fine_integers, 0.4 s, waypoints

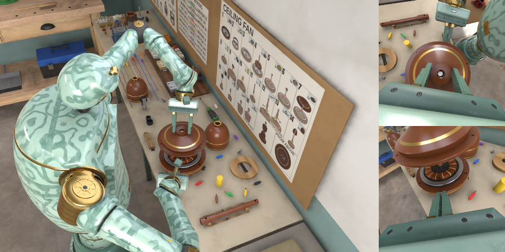R 333 50 81, 20 80 -57, 97 -25 -1, 3. L 371 169 200, -14 -49 -86, -97 26 1, 49. Base. Camera 287 -738 1103, 9 71 -70, 99 -13 -1
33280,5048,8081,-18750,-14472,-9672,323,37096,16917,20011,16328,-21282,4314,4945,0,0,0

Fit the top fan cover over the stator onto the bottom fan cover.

33223,5090,8065,-18755,-14471,-9695,662,37096,16917,19211,16331,-21286,4320,3946,31,48,8
